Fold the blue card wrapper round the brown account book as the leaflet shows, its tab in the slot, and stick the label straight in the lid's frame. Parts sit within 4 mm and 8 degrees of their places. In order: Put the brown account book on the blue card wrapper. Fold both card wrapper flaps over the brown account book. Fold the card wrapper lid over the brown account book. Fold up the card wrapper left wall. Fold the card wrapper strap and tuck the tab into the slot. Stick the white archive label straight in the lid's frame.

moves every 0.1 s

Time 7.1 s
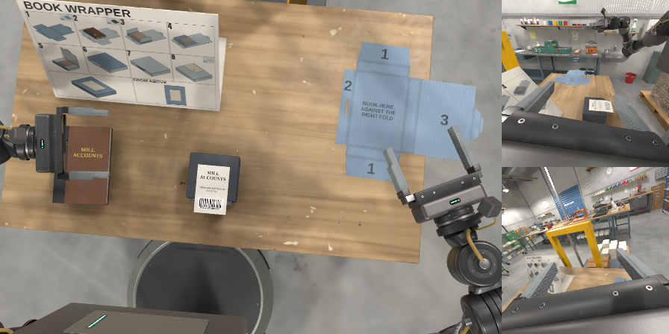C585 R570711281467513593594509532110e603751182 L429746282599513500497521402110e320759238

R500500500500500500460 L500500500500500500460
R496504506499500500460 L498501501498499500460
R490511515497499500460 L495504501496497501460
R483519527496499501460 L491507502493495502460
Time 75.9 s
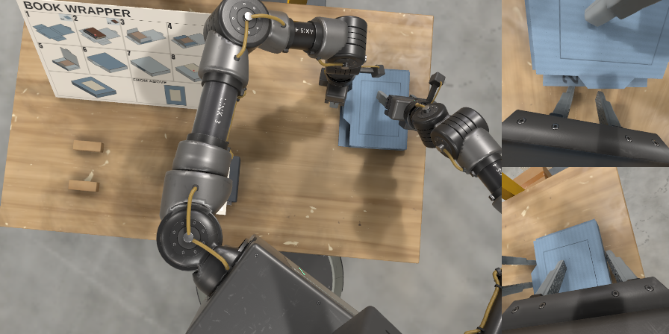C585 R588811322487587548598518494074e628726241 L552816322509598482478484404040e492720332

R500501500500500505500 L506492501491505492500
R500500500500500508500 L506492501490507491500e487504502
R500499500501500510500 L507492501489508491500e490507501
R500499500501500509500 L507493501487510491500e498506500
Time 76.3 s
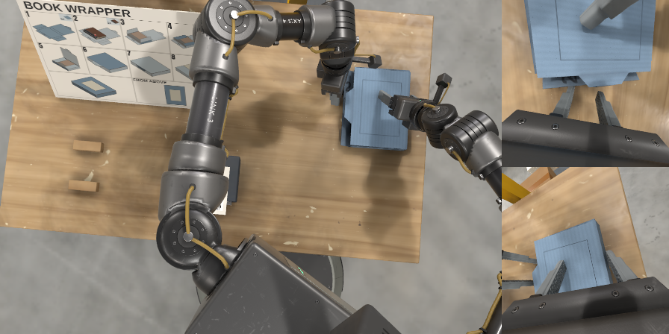C585 R589811321479585548596528493075e632728238 L553813323518592466467473409040e487722333

L507493502486511493500
R498501500500499500500 L507494502486512496500
R498502500499499497500 L507496502487513500500
R498502501499500496500 L507498503488513502500
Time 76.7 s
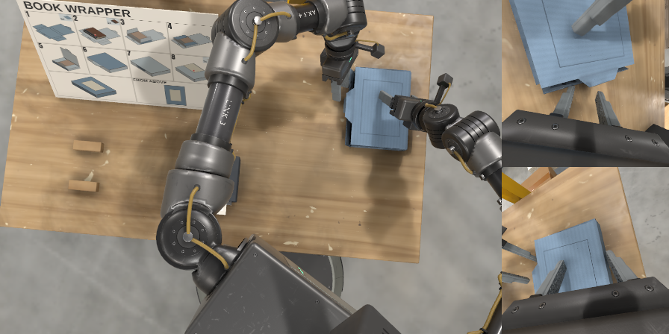C585 R589811321480586548596526493075e632728238 L555811324513583446452458423040e496722331

R498501501500500498500 L507498502493509501500
hold
hold
L500501500500500500500
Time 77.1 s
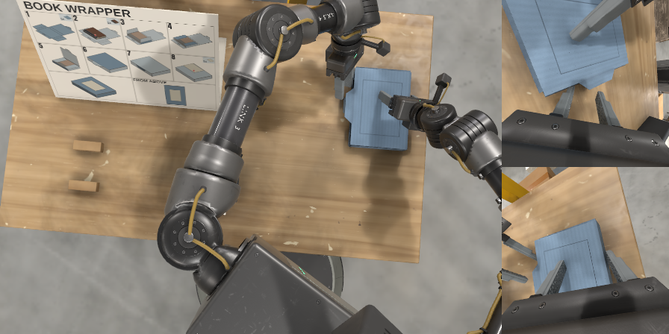C585 R589811321481586548597525493075e631728239 L556811324510581442448455428040e506722328

hold
hold
R498501500500500500500 L503501498502494502500
L505501497505489502500
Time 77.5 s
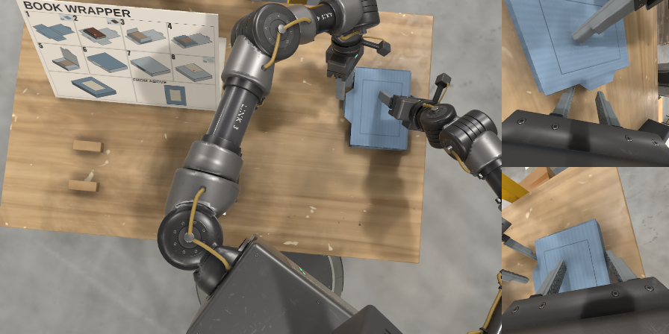C585 R589811321482586548597524493075e631728239 L557811324511582444453455424040e505722328

L504502497509491501500
L503503498512496499500
L502503499513499497500
L502502499513499497500
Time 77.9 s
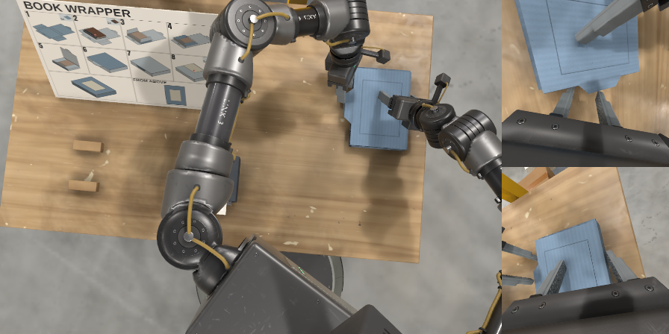C585 R589811321482586548597524493075e631728239 L557812323516590460458470415040e495722331

L502501499512498497500
L502501499511498497500
L502501499511498497500
L502502498511498498500
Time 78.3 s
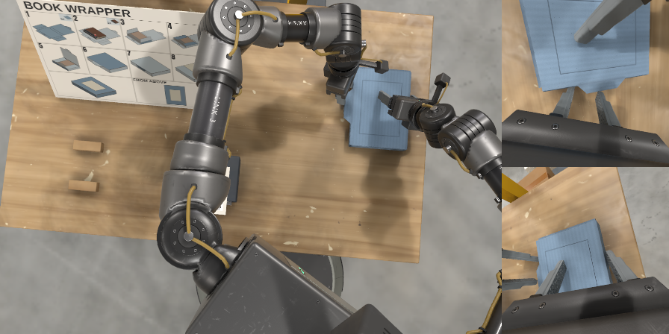C585 R589811321482586548597524493075e631728239 L558813323519595476460485410040e489722332

L503502498512495498500
L503502497512493499500
L504501497507492500500
L504500497501492501500
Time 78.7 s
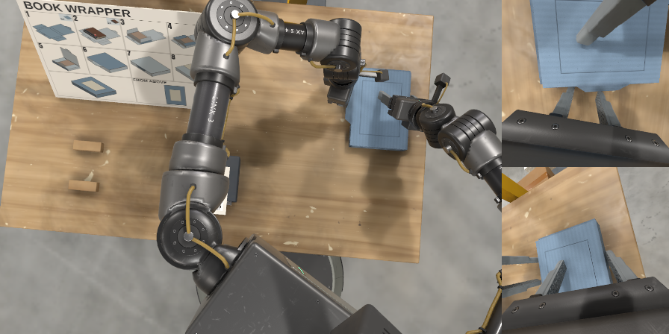C585 R589811321482586548597524493075e631727239 L558814323521597490469497405040e488722333

L504499498496492502500
L504499498495492501500
L504499498495492500500
L504499498496492500500
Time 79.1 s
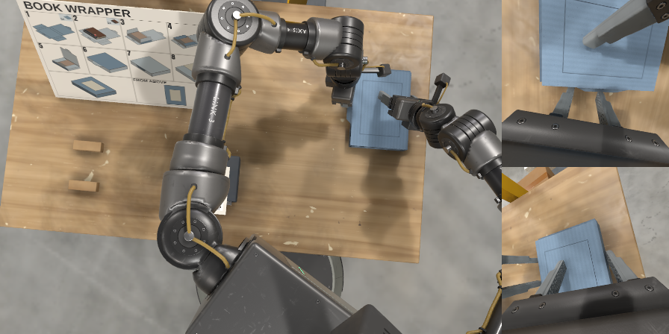C585 R589811321482586548597524493075e631728239 L559813322520597486481490402040e488722332

R498501500500500500500 L504500498499492501500
L504501498502491501500
R497501500500499499500 L504502498505491500500
R498501500500499499500 L504502499506493500500
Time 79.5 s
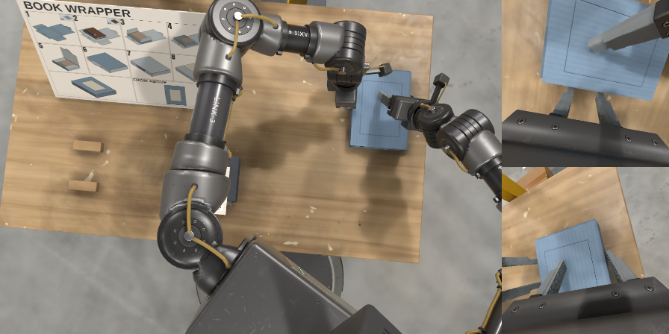C585 R589811321484586548597522493075e630727239 L560814322520598492492494400040e489723332

R498500500500500501500 L500500500504496500500
R499499500500500504500 L496498500
R500499500500500506500 L494498501
R501499500501500505500 L494498500
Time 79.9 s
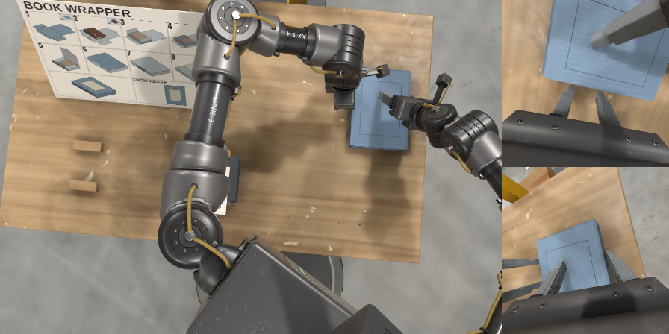C585 R589811321480585548596526493074e632728239 L558813322521598495495496400040e488723332

R501499500501500504500 L495498500
R501499500500500503500 L495499500
R501499500500500502500
L498500500
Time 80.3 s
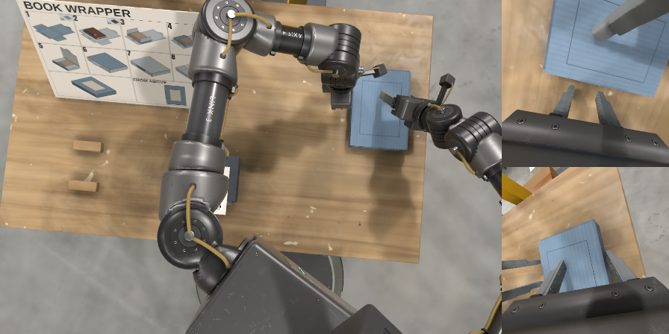C585 R589811321477584548595530493074e633729237 L557813322521598495495496400040e486723333

hold
hold
hold
R503488500 L497489500
R504477497499499501460 L496480502500500499460
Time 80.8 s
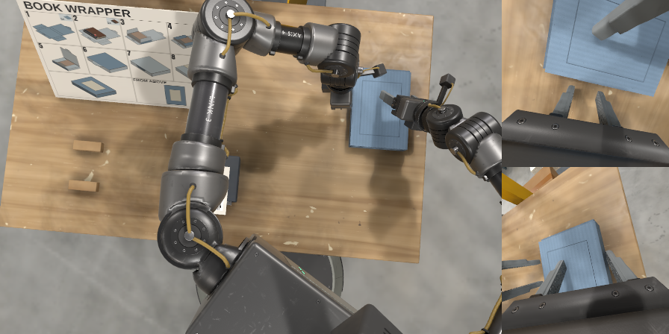C585 R589810321477584548595530493074e634728237 L556812322521598495495496400040e485722333

R497474482495497503460 L507480512501500495500
R487480463489495506460 L521488522501500492500
R482479453485494508460 L531496530501500490500
R483477450484493509460 L534501532500500489500
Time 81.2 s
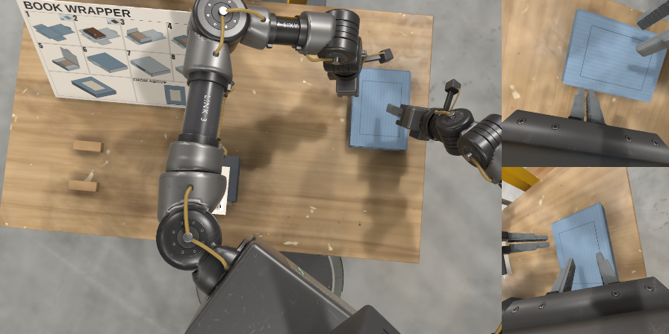C585 R586799309468588536593536495034e639720234 L563806330530595496494498400000e484720333

R483481448484492509466e513483490 L534502532500500488500
R483489447484492509500 L533501532501500488500
R484510451485493509500 L530500528502500489500
R488532460487494507500 L525502523501500491500
